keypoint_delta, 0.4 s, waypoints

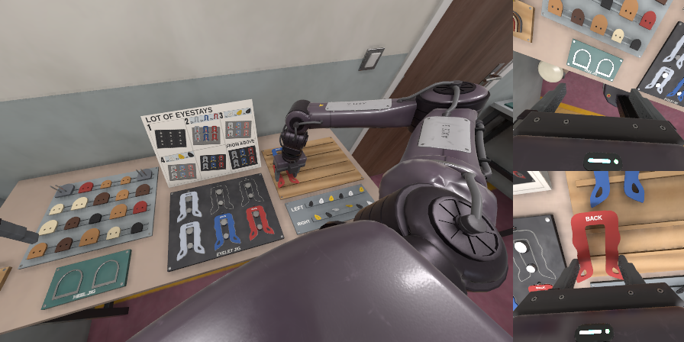R 122 574 408, 0 100 0, 97 0 26, 67. L -512 359 71, 0 100 0, 85 0 52, 110. Base. Head -31 53. Camera 633, 0 80 60, 100 0 0

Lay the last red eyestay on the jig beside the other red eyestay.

R393503456511500503487501497 L499501500500499500500499500 B500500500
